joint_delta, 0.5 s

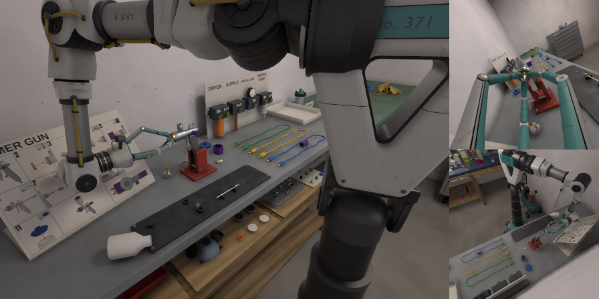R joints 28 97 -105 97 113 -101 -26, -211 -567 185, -91 42 0, 22 47 -86, 13, tips 0 -13 198, 12 7 198, -11 6 198. Torso joints 501. Base. Camera 409 -103 530, -82 -34 -46, -37 93 -2

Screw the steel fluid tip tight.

R526497476494503494892487t500515495i481489492m520489491 B500500500
